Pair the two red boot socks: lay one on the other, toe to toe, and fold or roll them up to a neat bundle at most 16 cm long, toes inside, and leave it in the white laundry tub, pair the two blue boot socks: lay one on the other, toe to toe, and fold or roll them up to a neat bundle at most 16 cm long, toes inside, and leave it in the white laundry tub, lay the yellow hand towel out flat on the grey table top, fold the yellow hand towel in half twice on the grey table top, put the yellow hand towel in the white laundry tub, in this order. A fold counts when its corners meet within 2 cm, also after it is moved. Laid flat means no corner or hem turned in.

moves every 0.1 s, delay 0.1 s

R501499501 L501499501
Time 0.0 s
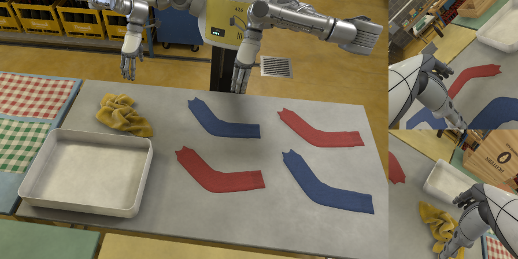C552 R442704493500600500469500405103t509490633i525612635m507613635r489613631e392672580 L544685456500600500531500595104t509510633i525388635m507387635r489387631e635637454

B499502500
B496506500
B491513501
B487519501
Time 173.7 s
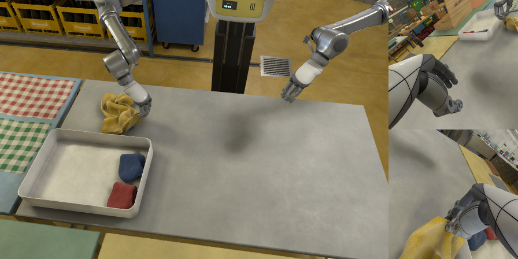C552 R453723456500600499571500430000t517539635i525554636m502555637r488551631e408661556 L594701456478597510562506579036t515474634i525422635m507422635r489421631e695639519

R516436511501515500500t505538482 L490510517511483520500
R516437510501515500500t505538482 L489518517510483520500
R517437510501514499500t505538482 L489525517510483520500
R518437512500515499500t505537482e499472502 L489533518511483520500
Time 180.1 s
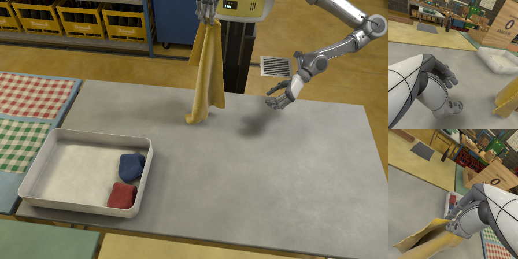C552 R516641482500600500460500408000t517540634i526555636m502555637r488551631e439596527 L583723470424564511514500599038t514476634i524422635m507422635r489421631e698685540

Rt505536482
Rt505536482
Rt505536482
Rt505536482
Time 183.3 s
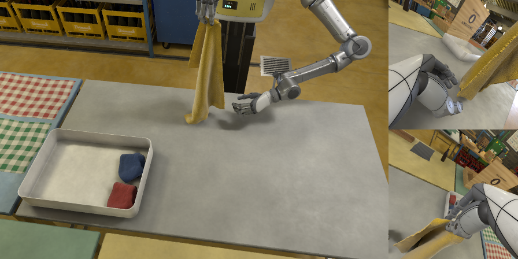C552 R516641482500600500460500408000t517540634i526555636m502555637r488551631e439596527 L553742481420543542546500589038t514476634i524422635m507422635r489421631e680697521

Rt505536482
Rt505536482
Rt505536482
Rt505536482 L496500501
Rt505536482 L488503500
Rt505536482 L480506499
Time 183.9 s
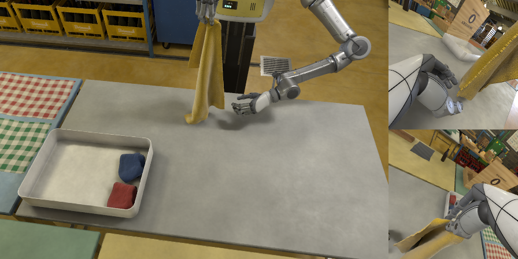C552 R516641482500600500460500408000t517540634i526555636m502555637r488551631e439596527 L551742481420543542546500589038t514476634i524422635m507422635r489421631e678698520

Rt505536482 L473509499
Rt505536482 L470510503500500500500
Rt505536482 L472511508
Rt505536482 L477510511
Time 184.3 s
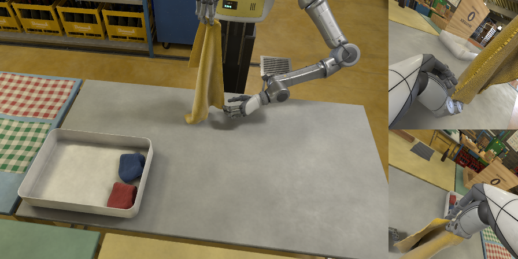C552 R516641482500600500460500408000t517540634i526555636m502555637r488551631e439596527 L540746481420542542547500588038t514476634i524422635m507422635r489421631e671705519

Rt505536482 L484508509
Rt505536482 L491504506
Rt505536482 L496501503
Rt505536482
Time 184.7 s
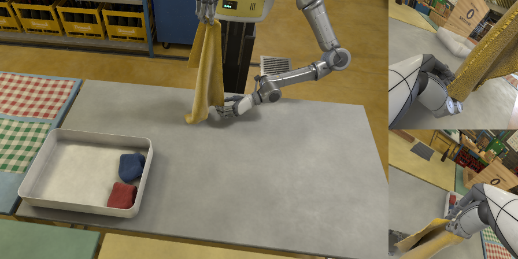C552 R516641482500600500460500408000t517540634i526555636m502555637r488551631e439596527 L534749484420542542546500589038t514476634i524422635m507422635r489421631e665713522

Rt505536482
Rt505536482
Rt505536482
Rt505536482
Rt505536482
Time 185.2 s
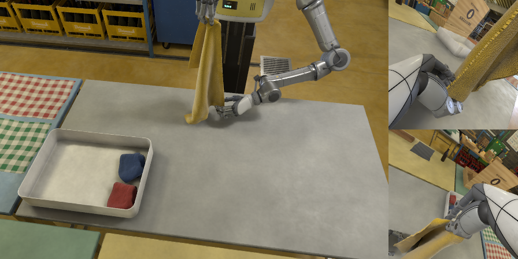C552 R516641482500600500460500408000t517540634i526555636m502555637r488551631e439596527 L534749484420542542546500589038t514476634i524422635m507422635r489421631e665713522

Rt505536482
Rt505536482
Rt505536482
Rt505536482 Lt500497500i500503500m500503500r500504500
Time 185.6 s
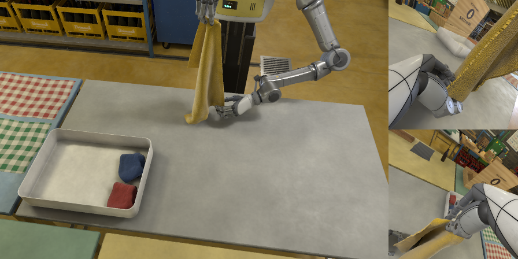C552 R516641482500600500460500408000t517540634i526555636m502555637r488551631e439596527 L534749484420542542546500589038t514476634i524422635m507422635r489421631e665713522

Rt505536482 Lt501496500i500504500m500505500r500505500
Rt505536482 Li500504500m500505500r500505500
Rt505536482 Lt500497500i500504500m500505500r500505500
Rt505536482 Lt500497500i500504500m500505500r500505500
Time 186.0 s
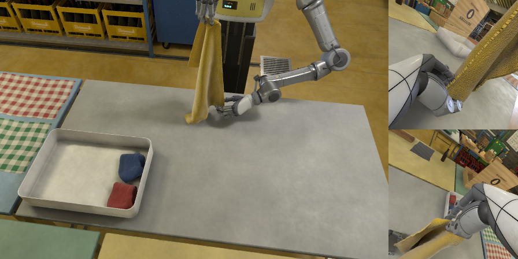C552 R516641482500600500460500408000t517540634i526555636m502555637r488551631e439596527 L534749484420542542546500589030t515473634i524427635m507427635r489427631e665713522

Rt505536482 Li500504500m500505500r500505500
Rt505536482 Lt500497500i500504500m500505500r500505500
Rt505536482 Lt500497500i500504500m500505500r500505500
Rt505536482 Lt500497500i500504500m500505500r500505500
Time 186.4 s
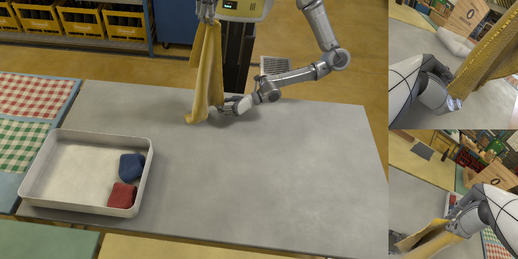C552 R516641482500600500460500408000t517540634i526555636m502555637r488551631e439596527 L534749484420542542546500589022t515470634i524431635m506433635r489433631e665713522

Rt505536482 Lt501497500i500504500m500505500r500505500
Rt505536482 Lt501496500i500504500m500505500r500505500
Rt505536482 Li500505500m500505500r500505500
Rt505536482 Lt501496500i500505500m500505500r500505500
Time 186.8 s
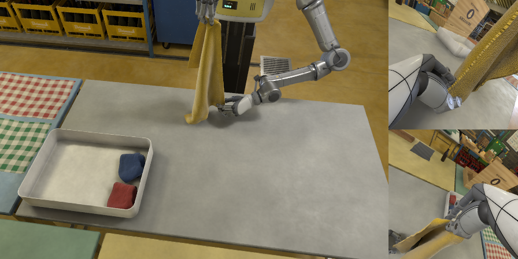C552 R516641482500600500460500408000t517540634i526555636m502555637r488551631e439596527 L534749484420542542546500589012t516466634i524436635m506439635r489439632e665713522

Rt505536482 Lt501497501i500505500m500504500r500504500
Rt505536482 Lt501496501i500505500m500505500r500505500
Rt505536482 Lt501495500i500505500m500505500r500505500
Rt505536482 Lt501493499i500506499
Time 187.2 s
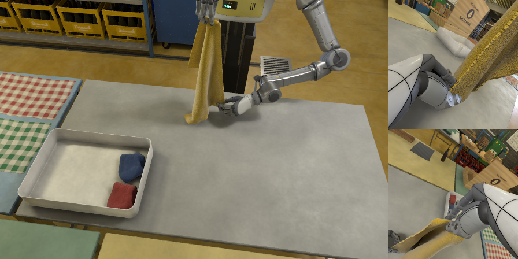C552 R516641482500600500460500408000t517540634i526555636m502555637r488551631e439596527 L534749484420542542546500589003t516462635i525442636m507445636r489445632e665713522

Rt505536482 Lt501492500i500507499
Rt505536482 Lt502483495i498509497m499506497
Rt505536482 Lt504470488i496516493m499511494
Rt505536482 Lt506458480i494522490m499515492
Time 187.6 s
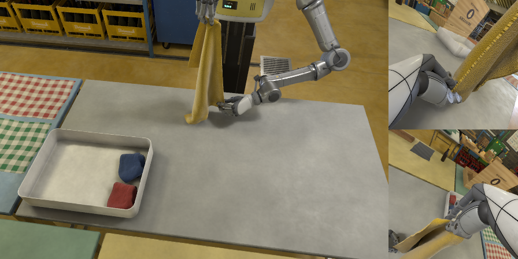C552 R516641482500600500460500408000t517540634i526555636m502555637r488551631e439596527 L534749484420542542546500589000t516462636i525446636m507445637r489449632e665713522

Rt505536482 Lt506458480
Rt505536482 Lt506459480
Rt505536482 Lt505461480
Rt505536482 Lt505461481m503510494
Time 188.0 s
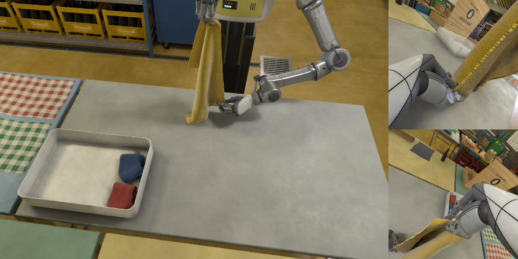C552 R516641482500600500460500408000t517540634i526555636m502555637r488551631e439596527 L534749484420542542546500589000t517460635i525447635m503449636r489451631e665713522

Rt505536482 Lt505461481
Rt505536482 Lt505461481
Rt505536482 Lt505461481
Rt505536482 Lt505461481
Rt505536482 Lt505461481
Rt505536482 Lt505461481
Rt505536482 Lt505461481
Rt505536482 Lt505461481
Rt505536482 Lt505461481
Rt505536482 Lt505461481
Rt505536482 Lt505461481
R499499500t505536482 L502499500t505461481
R495501494499500500500t505536482 L510496491497498497500t505461481
R491504486497499501500t505536482 L519492481495496495500t505462481
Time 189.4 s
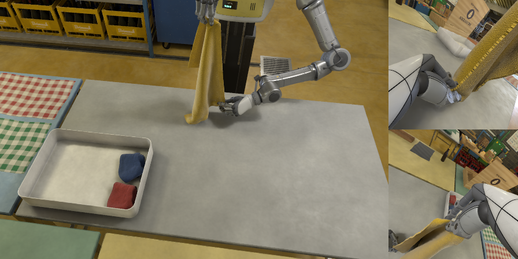C552 R516641481500600500460500408000t517540634i526555636m502555637r488551631e439596527 L535749483420543542546500589000t517459635i525446636m503449636r489451631e665713522

R486507478495498502500t505536482 L527487471493495492500t505462481e516482493
R482508472494497502500t505536482 L533485464491494490500t505462481e518477491
R480509470493497501500t505536482 L536483460490493489500t505462481e518476492
R480510470493497501500t505536482 L536482461490493490500t505462481e516476493
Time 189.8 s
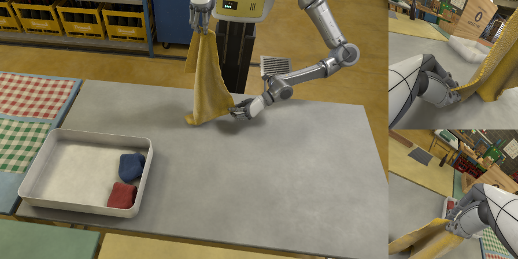C552 R508645469498600492464492407000t517540634i526555636m502555637r488551631e434604527 L550744467424559527538506592000t517459635i525446636m503449636r489451631e673704520

R481512470493497502500t505536482 L535480461490493490500t505462481e514477492
R483513470492497502500t505536482 L534479461490492489500t505462481e512477492
R484515470492497502500t505536482 L533478461490492489500t505462481
R485516469493497502500t505536482 L531476461490493489500t505462481
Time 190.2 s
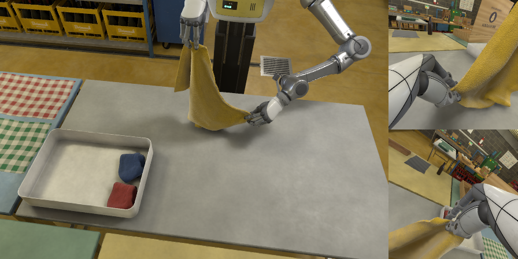C552 R501650455495598482469482407000t517541634i526555636m502554637r488551631e430612527 L565736449433573510529514595000t517459635i525446636m503449636r489451631e679694517

R486518469493497502500t505536482 L530475461490493489500t505462481
R487520469492497502500t505536482e496522495 L529474460489493489500t505462481
R488521468492497501500t505536483e499520494 L528473461489493489500t505462481
R490522468493497501500t505536483 L527471461490492489500t505462481
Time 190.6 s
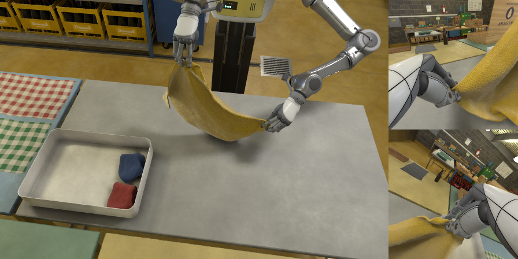C552 R495659440494596473473472408000t517541634i526555636m502554637r488551631e428620525 L578726431445583492523524594000t517459635i525446636m503449636r489451631e682684513

R492523468492497502500t505536483 L525469461490492489500t505462481
R493525467492497502500t505536483 L523469461489492489500t505462481
R494527466492497501500t505536483 L521468461489492489500t505462481
R495528466492497501500t505536483 L521467460489492489500t505462481e491481482
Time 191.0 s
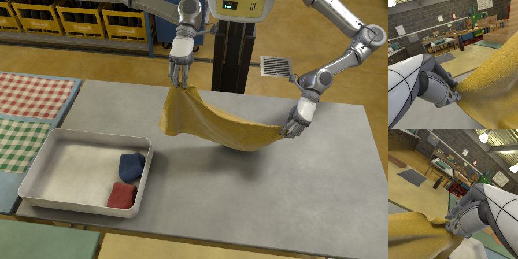C552 R493669425493593463478463410000t517541635i526556636m502555637r488551631e430631521 L589713413461588473516535592000t517459635i525446636m503449636r489451631e681677508

R497528466492497502500t505536483 L519466461490492488500t505462481e489481481
R499529466492496502500t505536483 L518464461489492488500t505462481e486485481
R500529466492496502500t505536482 L517465461489492489500t505462481
R500529467493497501500t505536482e515528486 L516466462489493489500t505462481e488496489
